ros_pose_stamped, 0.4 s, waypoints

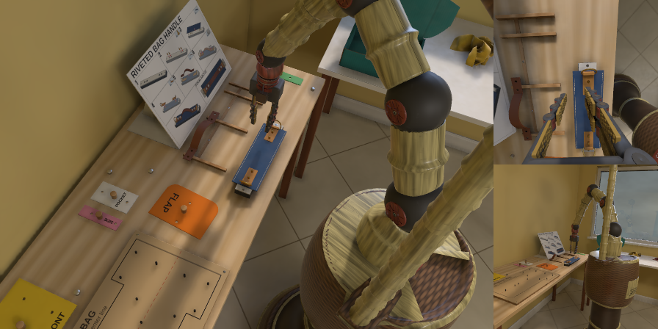R 566 -121 95, 0 0 -100, -92 -40 0, 39. Base. Camera -32 624 1172, 38 -45 -81, -69 -72 7
pose: {position: {x: 0.5658, y: -0.1215, z: 0.0954}, orientation: {x: -0.835, y: 0.550, z: -0.001, w: 0.001}}
gripper: {position: 0.0393}
base: {forward: 0.0000, left: 0.0000, turn_left: 0.000}

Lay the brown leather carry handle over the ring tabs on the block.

pose: {position: {x: 0.6836, y: -0.0145, z: 0.0983}, orientation: {x: -0.835, y: 0.550, z: 0.001, w: 0.001}}
gripper: {position: 0.0464}
base: {forward: 0.0001, left: 0.0000, turn_left: 0.000}
